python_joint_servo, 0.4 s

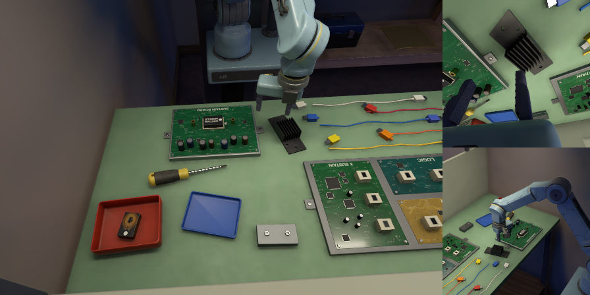R joints -7 31 5 95 -20 63 13, 577 96 90, 0 0 -100, 29 96 0, 63. Torso joints 464. Camera 1055 -79 570, -61 1 -79, 5 100 -3
arm.servo_j([-0.124, 0.545, 0.088, 1.660, -0.358, 1.104, 0.225])
arm.gripper.move(0.063)
torso.move(0.464)

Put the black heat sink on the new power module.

arm.servo_j([-0.105, 0.612, 0.238, 1.656, -0.453, 1.049, -0.078])
